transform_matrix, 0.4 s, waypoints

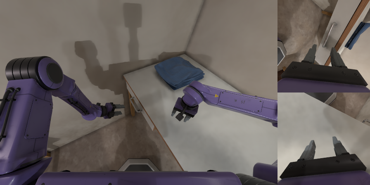R 376 -223 902, 0 0 -100, 49 87 0, 58. L 482 123 781, 39 -71 -58, 45 -41 80, 48. Base. Head 0 52. Camera 126 0 1426, 62 0 -78, 0 -100 0
right matrix: -0.874 0.486 0.000 0.376 0.486 0.874 -0.003 -0.223 -0.002 -0.003 -1.000 0.902; gripper: 0.058
left matrix: 0.805 0.447 0.390 0.482 0.571 -0.409 -0.711 0.123 -0.158 0.796 -0.585 0.781; gripper: 0.048
base: 0.000 0.000 0.000
head: -0.001 0.901

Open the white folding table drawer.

right matrix: -0.874 0.486 -0.001 0.376 0.486 0.874 -0.003 -0.223 -0.001 -0.003 -1.000 0.901
left matrix: 0.887 0.137 0.440 0.542 0.461 -0.265 -0.847 0.057 0.000 0.954 -0.298 0.727; gripper: 0.045
head: 0.000 0.901
